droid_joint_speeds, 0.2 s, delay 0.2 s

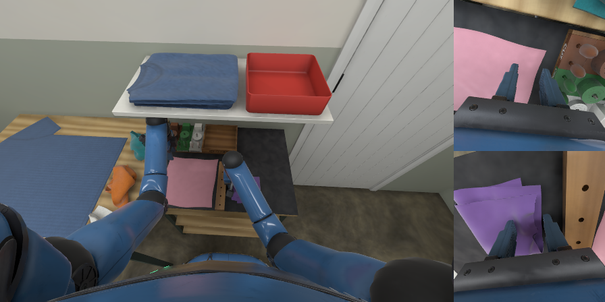R joints -30 13 91 -6 -108 28, 456 -25 18, 0 -12 -99, 0 99 -12, 47. L joints 9 27 80 0 -107 -99, 589 296 72, 0 0 -100, 100 0 0, 38. Torso joints 619. Head 3 54. Camera 103 4 794, 58 3 -81, 5 -100 0

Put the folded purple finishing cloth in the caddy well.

[0.00, 0.00, -0.01, 0.00, 0.01, 0.00, 0.50, 0.00, 0.00, 0.00, 0.00, 0.00, 0.00, 0.59, 0.000, 0.00, 0.00]
